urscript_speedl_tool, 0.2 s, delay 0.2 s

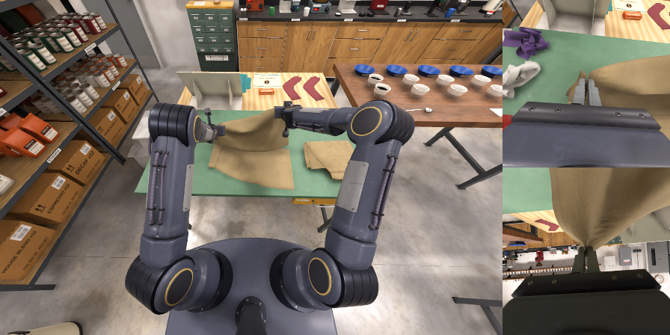R 159 515 710, 0 47 88, -100 0 0, 4. L -182 615 680, 0 60 80, 100 1 0, 5. Base. Head 0 55. Camera 1592, 0 82 57, 100 0 0

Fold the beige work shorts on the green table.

speedl(in_tool([0.002, 0.001, 0.026, 0.00, -0.10, 0.00]), a=5) # right
rq_move(255) # right
speedl(in_tool([0.063, 0.005, 0.063, 0.00, 0.06, 0.00]), a=5) # left
rq_move(249) # left
set_base([0.000, 0.000, 0.00])
set_head([0.00, 0.00])
